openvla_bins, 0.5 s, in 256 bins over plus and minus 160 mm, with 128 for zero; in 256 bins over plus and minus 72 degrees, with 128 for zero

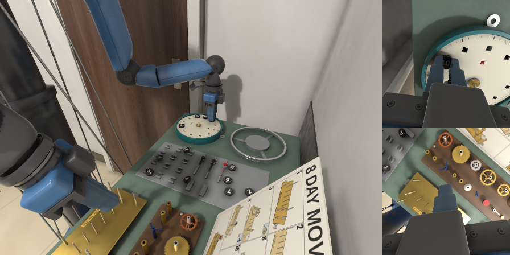R -144 128 331, 43 62 66, 43 50 -75, 0. L 91 -46 841, 1 83 56, -45 50 -74, 13. Base. Camera 477, -2 -83 -56

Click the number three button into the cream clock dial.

128 128 128 128 128 128 0 92 139 75 120 135 111 94 128 128 128
